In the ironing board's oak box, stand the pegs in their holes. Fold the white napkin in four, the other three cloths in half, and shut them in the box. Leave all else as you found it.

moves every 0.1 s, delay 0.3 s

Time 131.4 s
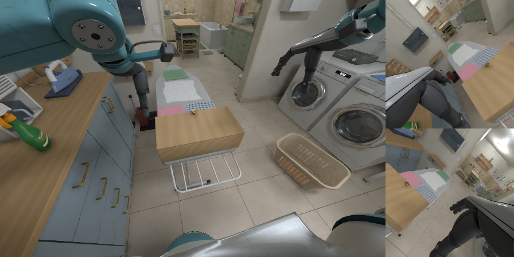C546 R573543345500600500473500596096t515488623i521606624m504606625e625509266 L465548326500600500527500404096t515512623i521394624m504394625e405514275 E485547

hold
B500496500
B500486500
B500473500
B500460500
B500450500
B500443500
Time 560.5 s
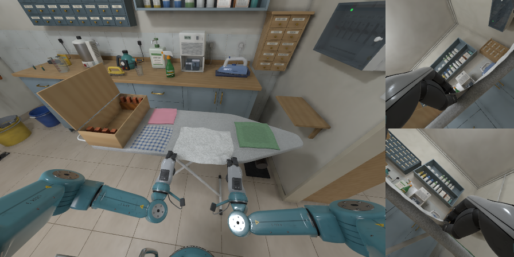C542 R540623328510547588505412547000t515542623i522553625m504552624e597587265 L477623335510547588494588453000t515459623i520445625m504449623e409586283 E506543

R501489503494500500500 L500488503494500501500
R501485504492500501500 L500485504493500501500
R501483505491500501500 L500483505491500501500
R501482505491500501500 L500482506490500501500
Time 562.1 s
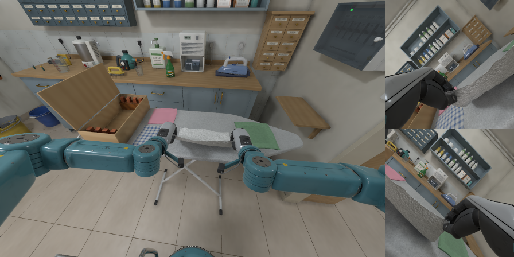C542 R541595338505587550509450586000t515543623i522553625m504552624e608562275 L478595346505587549490550414000t516458623i522446625m504450623e400558294 E506543

R501476511488500501500 L501476511488500501500
R501476511489500501500 L501476510489500501500e507476508
R501476510489500502500 L501476510489500501500
R501475509489500502500e494478509 L501475509489500501500
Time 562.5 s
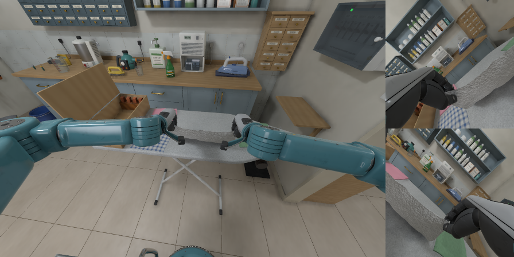C542 R542585342504594534510466594000t515543623i522553625m504552624e607554279 L478585350503594533490534406000t516458623i522446625m504450623e401550298 E506543

R501474508490500501500 L501474508490500501500
R500474507491500501500 L501474507491500501500
R501475506491500501500 L500475506491500501500
R501474506491500501500 L501475506491500501500
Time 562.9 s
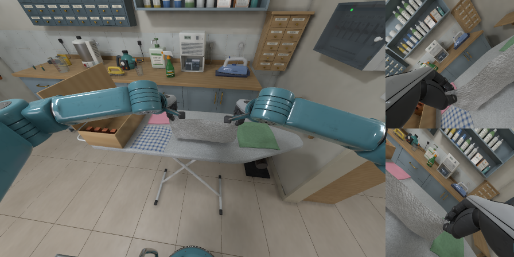C542 R542575345502598519511481598000t515544622i522553625m504552624e605545282 L478575353502598518489518402000t516458623i522446625m504450623e404541301 E506543

R501474506491500501500 L501475506491500501500
R500479505493500501500 L501479505493500501500
R500486503495500500500 L500485503495500501500
R500492502 L500492501
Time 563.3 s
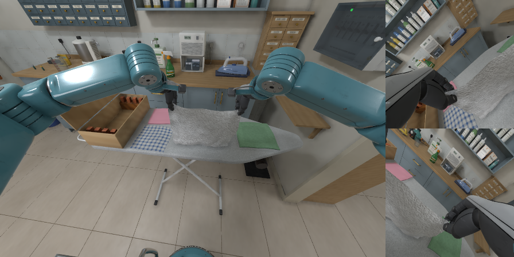C542 R542564347500600505511495599000t515544622i522553625m504552624e601538286 L479564355501600505489505401000t516458623i522446625m504450623e409534303 E506543

R500496501499500500500 L500496501499500500500
R500499500
hold
hold
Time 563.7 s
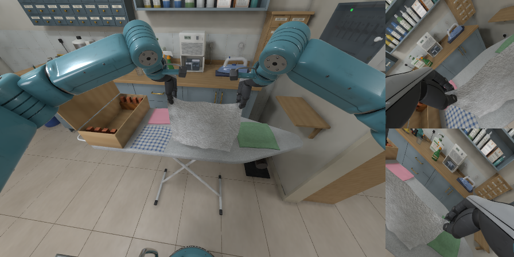C542 R542560348500600500510500599000t515544622i522553625m504552624e599535287 L479560356500600500489500401000t516458623i522446625m504450623e411531304 E506543

hold
hold
R501501501 L499501501
hold
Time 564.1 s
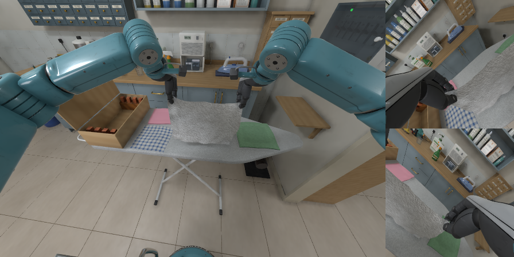C542 R542560348500600500510500599000t515544622i522553625m504552624e599535287 L479560356500600500489500401000t516458623i522446625m504450623e411531304 E506543

hold
hold
hold
hold
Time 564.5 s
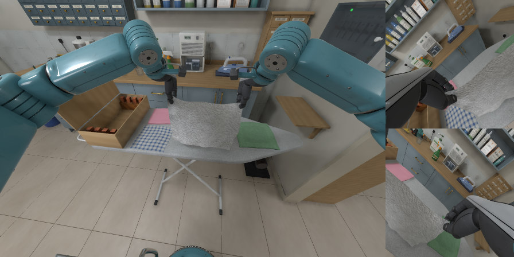C542 R542560348500600500510500599000t515544622i522553625m504552624e599536287 L479560356500600500489500401000t516458623i522446625m504450623e411532304 E506543

hold
hold
hold
hold
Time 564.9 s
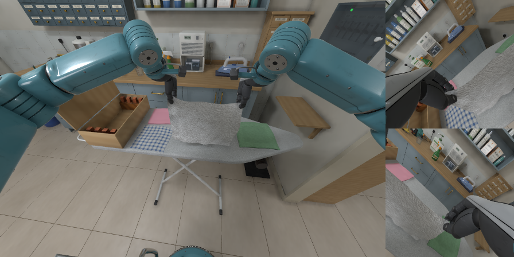C542 R542560348500600500511500599000t515544622i522553625m504552624e599536287 L479560356500600500489500401000t516458623i522446625m504450623e411532304 E506543

hold
hold
hold
hold
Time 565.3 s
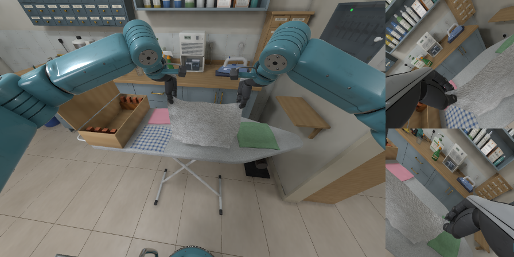C542 R542560348500600500511500599000t515544622i522553625m504552624e599536287 L479560356500600500489500401000t516458623i522446625m504450623e411532304 E506543

hold
hold
hold
hold
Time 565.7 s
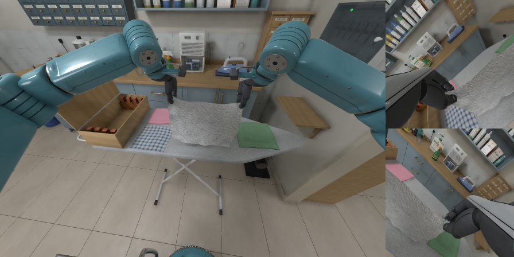C542 R542560348500600500511500599000t515544622i522553625m504552624e599536287 L479560356500600500489500401000t516458623i522446625m504450623e411532304 E506543

B501504495
B502511486
B503520475
B504529464
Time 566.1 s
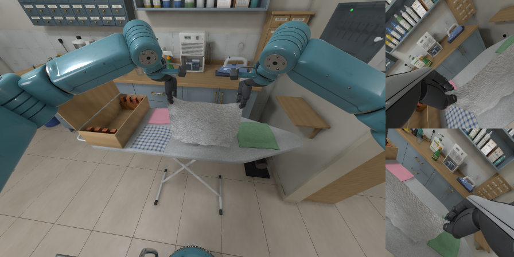C542 R542560348500600500510500599000t515544622i522553625m504552624e599536287 L479560356500600500489500401000t516458623i522446625m504450623e410532304 E506543

L499500500 B506536455
B507543446
B509549439
B510553433
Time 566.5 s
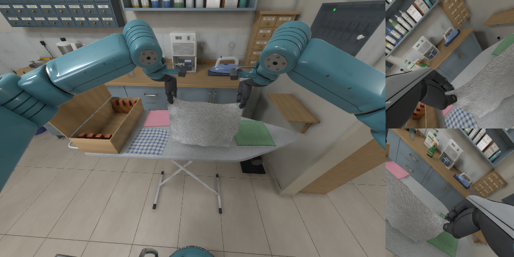C542 R542560348500600500510500599000t515544622i522553625m504552624e599536287 L479560356500600500489500401000t516458623i522446625m504450623e411532304 E506543

B511557428
B511559424
B512560423
B512561423
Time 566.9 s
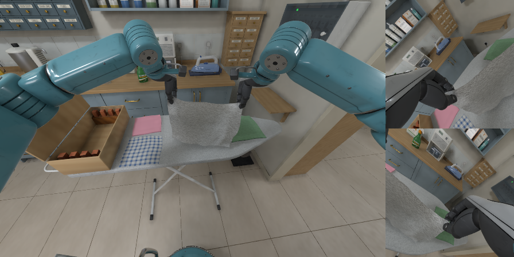C542 R542560348500600500510500599000t516544622i522553625m504552624e600536289 L479560356500600500489500401000t516458623i522446625m504450623e412532301 E506543

B512560424
B511557427
B510554432
B509549438
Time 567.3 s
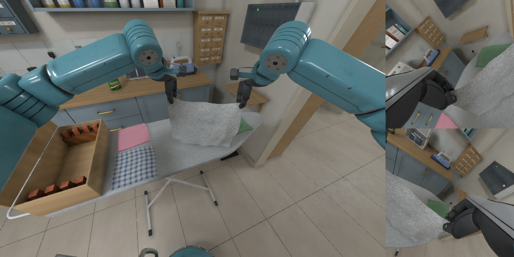C542 R542560348500600500510500599000t516544622i522553625m504552624e600536289 L479560356500600500489500401000t515457623i522446625m504450623e412532300 E506543

B508543445
B506537453
B504530462
B503522472
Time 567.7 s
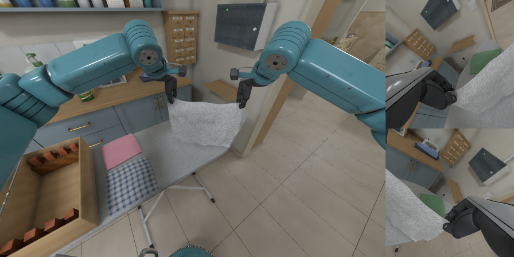C542 R543560348500600500510500599000t516544622i522553625m504552624e599536287 L479560356500600500489500401000t515457623i522446625m504450623e411532304 E506543

B502514483
B501505493
hold
hold
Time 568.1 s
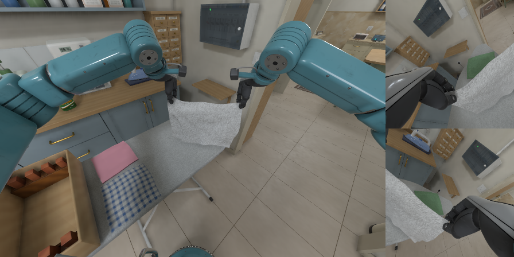C542 R543560348500600500510500599000t516544623i522553625m504552624e600536287 L479560356500600500489500401000t515457623i522446625m504449623e411532303 E506543

hold
hold
hold
hold
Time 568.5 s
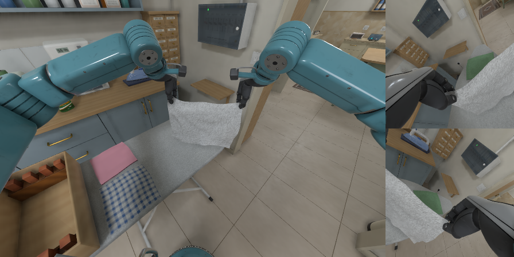C542 R542560348500600500510500599000t516544623i522553625m504552624e599536287 L479560356500600500489500401000t515457623i522446625m504449623e411532304 E506543

hold
hold
hold
hold
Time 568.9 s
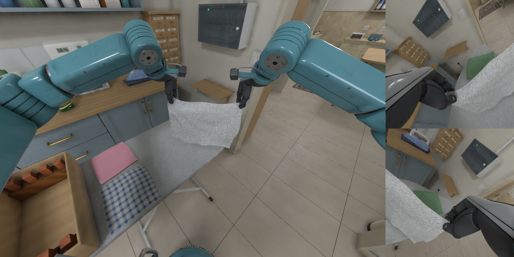C542 R542560348500600500510500599000t516544623i522553625m504552624e599536287 L479560356500600500489500401000t515457623i522446625m504449623e411532304 E506543

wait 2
R498500499500502500500 L499500502500502500500
R496500497500504500500 L499500506500504500500
R493500493500507500500 L497500511500508500500
R491500491500509500500 L497500514500511500500
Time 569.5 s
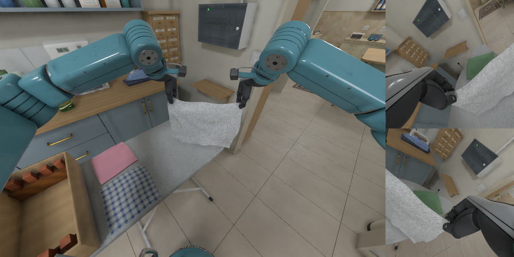C542 R542560348500600500512500599000t516544623i522553625m504552624e599536287 L479560356500600500488500401000t515457623i522446625m504449623e411532304 E506543

R489500490500511500500 L496501516500513500500
R488500489500512500500e488491506 L496501517500513500500
R487501489500511500500e489486505 L497501517500513499500
R487500489500511500500e489482504 L499501516501514499500
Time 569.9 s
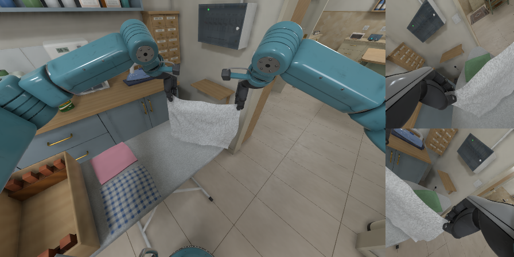C542 R539560345500600500524500597000t516544623i522554625m504552624e595535289 L477560362500600500473500404000t515457623i522446625m504449623e410533303 E506543

R488500489499510500500e488483504 L499502515501514500500
R487500489500510500500e487484504 L500502514500513500500
R487501489500510500500e486486504 L501503513500512500500
R487501490500509500500e485483503 L501503512501511500500
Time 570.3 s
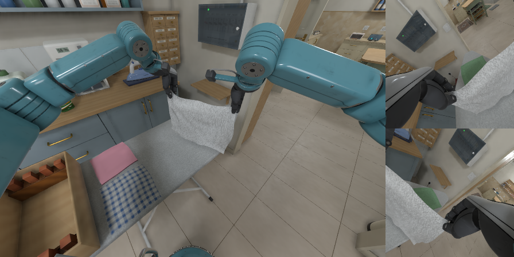C542 R534560341500600500538500593000t516544623i522554625m504552624e592530291 L477560368500600500457500410000t515457623i522446625m504449623e411534304 E506543

R488501490499508500500e486483502 L501504510501511500500
R488502490499508500500e486485502 L502504508500511500500
R487503491500507500500e486485501 L502505507500510500500
R488504491500506500500e486484500 L500505506500508500500
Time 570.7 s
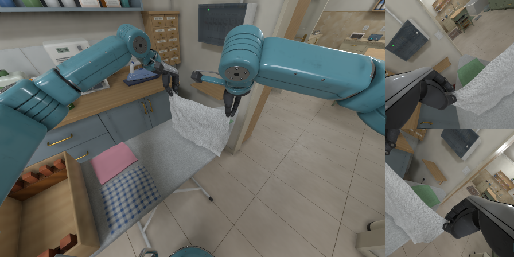C542 R528561336500600500551500586000t516544623i522554625m504552624e585522292 L477562374500600500440500420000t514457623i522446625m504449623e414535305 E506543

R488506490500505500500e487487500 L497507502500506500500
R488510490500504500500e487489500 L494511498500505500500
R488511491e488490500 L492511495
R487512489500501500500e488491500 L490513491
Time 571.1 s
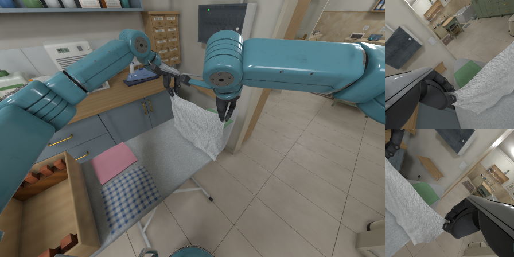C542 R524562332500600500558500581000t516544623i522554625m504552624e580517293 L477564376500600500431500427000t514457623i522447625m504449623e417536306 E506543

R488514488e487492500 L489514489500501500500
R487515488e487496501 L488515489
R487515488 L487514489
R487514487 L486514488
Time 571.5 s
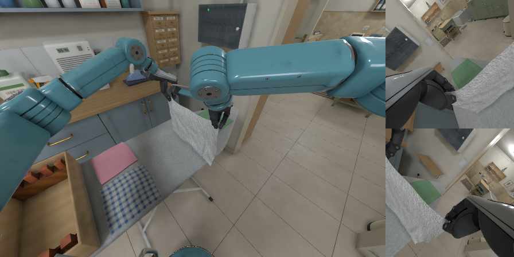C542 R518567328500600501561499579000t516544623i522554625m504552624e575513293 L474569374500600500429500430000t514457623i522447625m504449623e413539305 E506543

R486515486 L486514487
R485517486 L485516486
R485519486499501500500 L485517485
R485519486 L484518485
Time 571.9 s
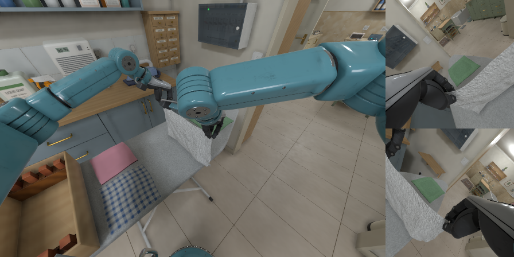C542 R512574321500600500561499579000t516544623i522554625m504552624e568513294 L467576368500600500428500430000t514457623i522447625m504449623e403544300 E506543

R484519485 L484518485
R484519485 L484518486
R485519485 L485518486
R486518486e485523504 L485518486
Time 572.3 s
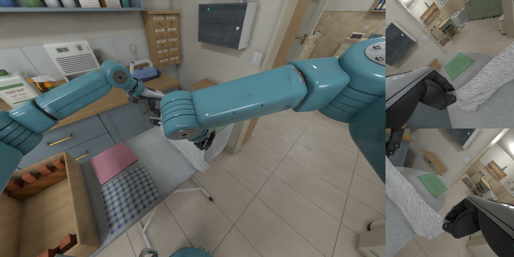C542 R506581316500600500562500579000t516544623i522554625m504552624e562517295 L461582362500600500428500430000t514457623i522447625m504449623e396547295 E506543

R486518487e486529504 L486517487
R486518487e487530503 L487516487
R486517487e485528501 L487516487
R487517487e486523500 L487516487
